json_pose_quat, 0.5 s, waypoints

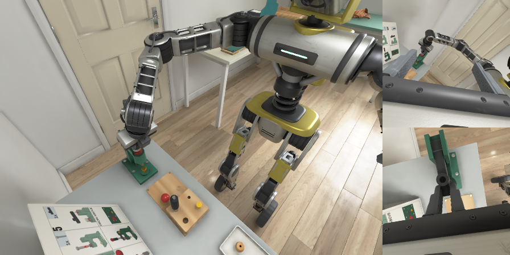R 525 -267 207, -1 -42 -91, -100 3 0, 15. L 359 226 529, 25 -97 -7, -88 -25 41, 110. Camera 684 157 700, -50 -50 -71, -70 71 -1
{"right": {"position": [0.525, -0.267, 0.207], "rotation": [0.152, 0.682, -0.700, 0.151], "gripper": 0.015}, "left": {"position": [0.359, 0.226, 0.529], "rotation": [0.522, 0.659, -0.318, 0.439], "gripper": 0.110}}

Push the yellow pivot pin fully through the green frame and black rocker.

{"right": {"position": [0.526, -0.259, 0.223], "rotation": [0.153, 0.681, -0.700, 0.151], "gripper": 0.031}}
